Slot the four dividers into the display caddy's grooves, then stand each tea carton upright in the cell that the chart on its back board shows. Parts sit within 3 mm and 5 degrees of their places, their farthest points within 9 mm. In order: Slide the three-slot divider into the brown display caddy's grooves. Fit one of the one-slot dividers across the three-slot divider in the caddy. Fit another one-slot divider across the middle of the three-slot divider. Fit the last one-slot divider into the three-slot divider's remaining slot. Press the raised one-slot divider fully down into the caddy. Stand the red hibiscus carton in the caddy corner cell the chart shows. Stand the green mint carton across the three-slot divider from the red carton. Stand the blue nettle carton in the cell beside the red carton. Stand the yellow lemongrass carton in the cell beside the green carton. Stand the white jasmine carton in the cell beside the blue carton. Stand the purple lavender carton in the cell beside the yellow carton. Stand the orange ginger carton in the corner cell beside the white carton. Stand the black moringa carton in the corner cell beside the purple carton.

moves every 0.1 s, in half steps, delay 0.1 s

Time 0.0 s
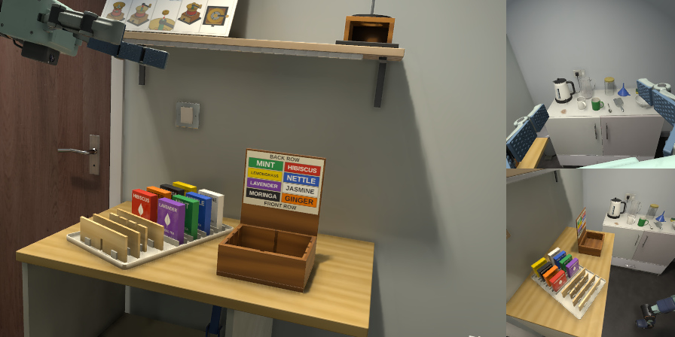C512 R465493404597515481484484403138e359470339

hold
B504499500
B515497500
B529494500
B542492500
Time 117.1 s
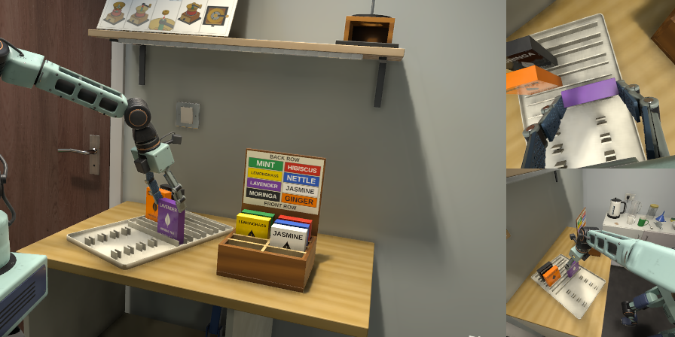C512 R447593562526591533579500438086e357502496

R500466500
R500450500
R510440491
R527440479
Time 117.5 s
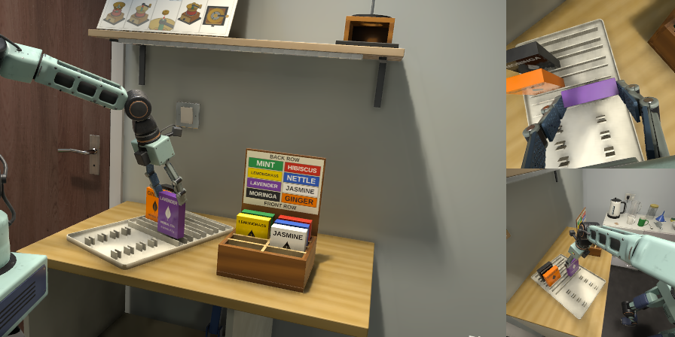C512 R448585562526590534579500438086e357498493

R547444466
R560454451500498500500
R567466440500494500500e546466488
R568474433500486500500e556464484
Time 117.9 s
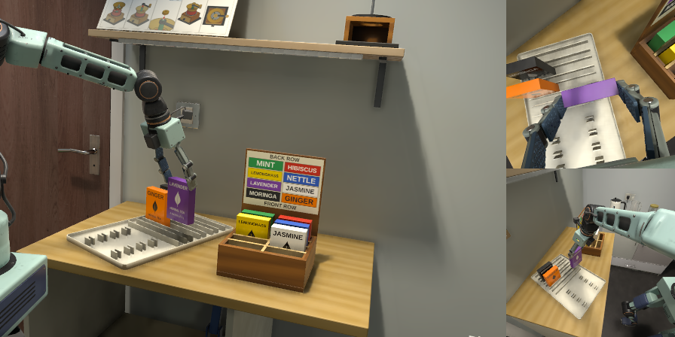C512 R458573553526590534579500439086e365491490

R568482433500480500500e565462482
R568486433500478500500
R573486434499478499500
R575486440499480499500
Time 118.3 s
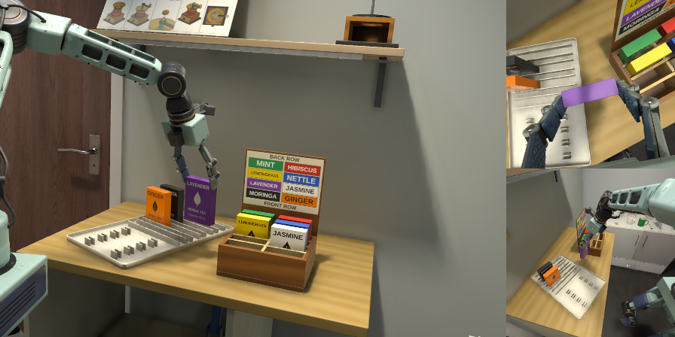C512 R474569538521590538588500452086e381483486

R579488447499480499500
R584490453499478499500
R584498462500480500500e590516507
R581508473500486500500
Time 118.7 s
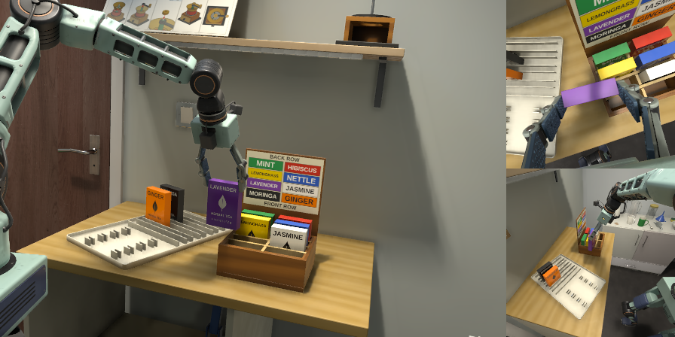C512 R492566527515590540594499467086e400483485

R566516483499490499500
R543516491
R520512495
R507504499
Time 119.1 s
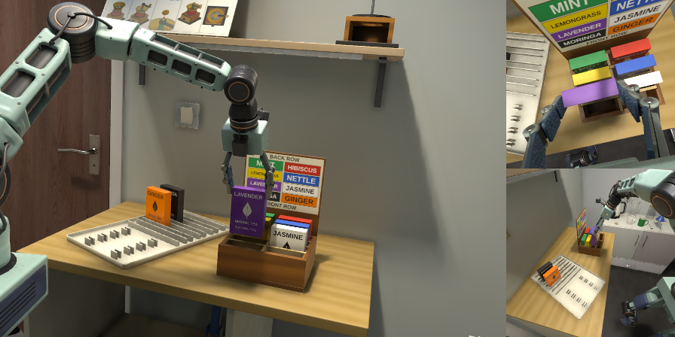C512 R505570524512591541596499473086e411487487

hold
hold
hold
R499506501
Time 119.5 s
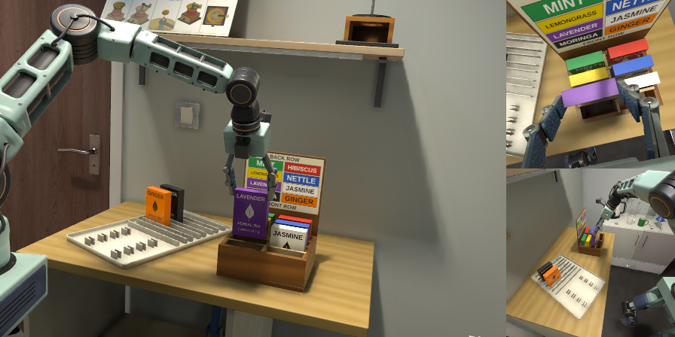C512 R505570524513590541596499473086e410487487

R500516503501500501500
R500530503
R500542500
R499550499
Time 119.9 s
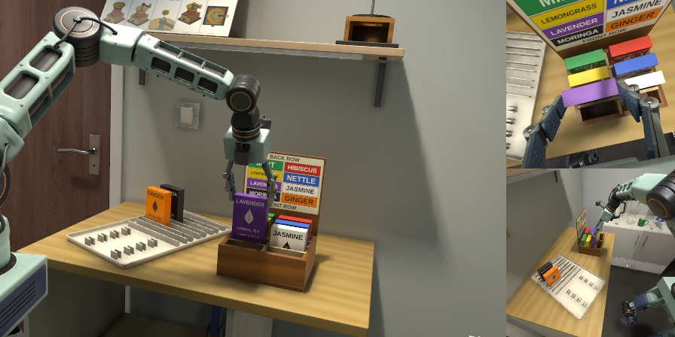C512 R505576524512590541596499473086e412489488

R500552500
R500552500
R500546500
R499534499
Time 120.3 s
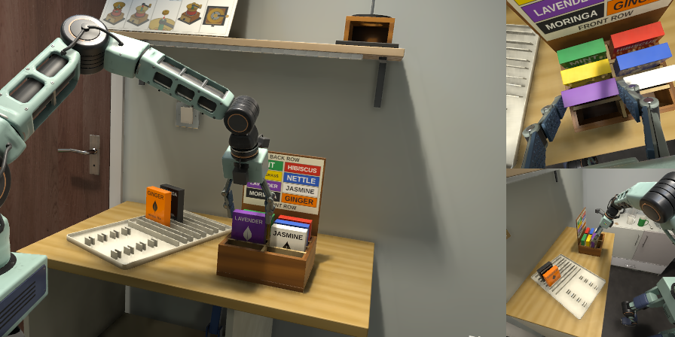C512 R505587524512590541596500473086e414492491

R500520500
R500508500
hold
hold
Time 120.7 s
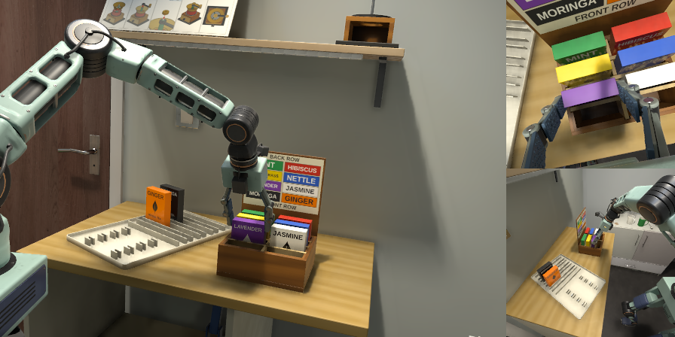C512 R505590524512590541596499473086e415493491

hold
R500500500500500500504
hold
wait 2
R500492500
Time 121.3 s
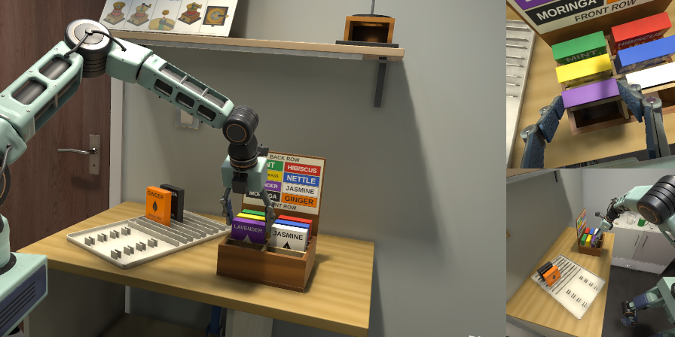C512 R505590524512590541596499473090e415493491

R500480500
R500466500
R500456500e489488494
R493458507e483488496
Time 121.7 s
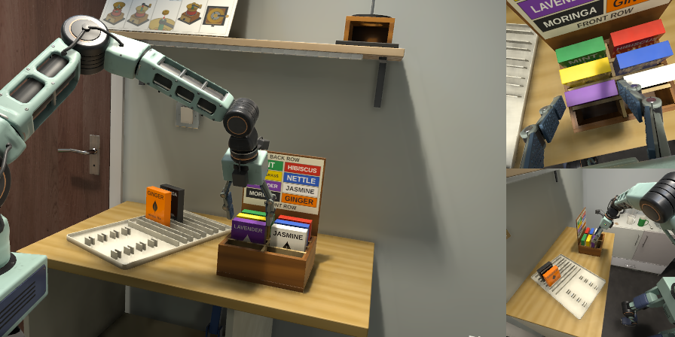C512 R505583524512590541596499473090e413491490

R481470517
R461482535500500500512
R442490552
R427496566501504499500
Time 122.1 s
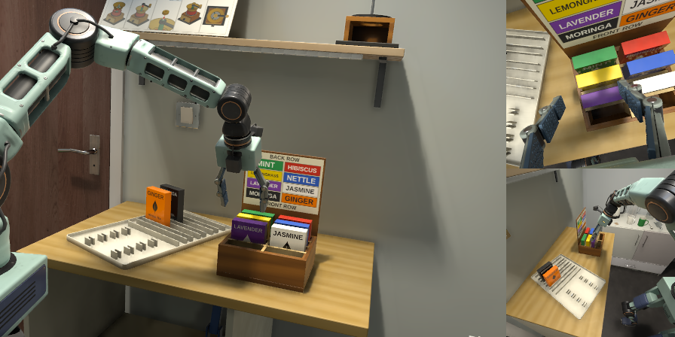C512 R497579531512590541596499473100e405488490

R424500571501512499500
R421502571501516501500
R421506571501516501500e423510513
R424506571501516499500e421516515
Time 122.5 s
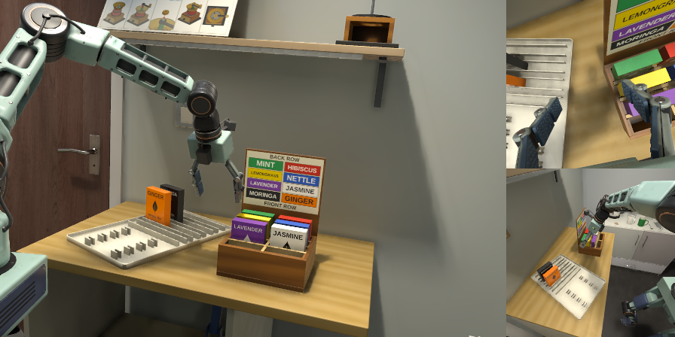C512 R479579547517590541593500463102e388488492

R424504571501516499500e424518512
R423504570500516500500
R421502571501516501500
R420502572503518500500
